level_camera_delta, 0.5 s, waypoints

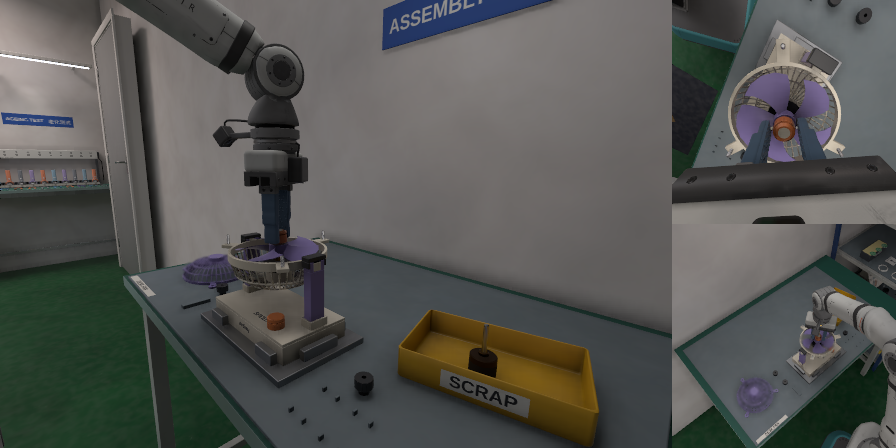R -88 111 494, 0 100 -1, 22 1 97, 32. Base. Camera 275, 0 19 98, 100 -1 0

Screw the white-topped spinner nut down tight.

R500500500500576500484
